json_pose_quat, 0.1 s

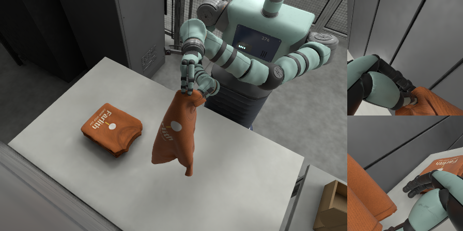R 480 -114 174, 88 39 -26, 40 -91 1, 68, tips 13 -1 104, 18 79 105, 3 79 106. L 606 -56 551, 75 38 -54, -48 -25 -84, 0, tips 11 -30 105, 18 -41 105, 2 -44 107. Base. Camera 948 108 1028, -46 -27 -85, -52 85 2
{"right": {"position": [0.480, -0.114, 0.174], "rotation": [0.122, -0.778, -0.166, -0.594], "gripper": 0.068, "thumb": [0.013, -0.001, 0.104], "index": [0.018, 0.079, 0.105], "middle": [0.003, 0.079, 0.106]}, "left": {"position": [0.606, -0.056, 0.551], "rotation": [0.408, -0.747, 0.459, -0.254], "gripper": 0.000, "thumb": [0.011, -0.030, 0.105], "index": [0.018, -0.041, 0.105], "middle": [0.002, -0.044, 0.107]}, "base": [0.000, 0.000, 0.000]}

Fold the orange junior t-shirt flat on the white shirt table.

{"right": {"position": [0.474, -0.102, 0.173], "rotation": [0.131, -0.775, -0.168, -0.595], "thumb": [0.013, 0.000, 0.104], "middle": [0.003, 0.080, 0.106]}, "left": {"position": [0.606, -0.055, 0.552], "rotation": [0.408, -0.747, 0.459, -0.255], "thumb": [0.018, -0.072, 0.080], "index": [0.014, -0.015, 0.089], "middle": [0.005, -0.027, 0.096]}}
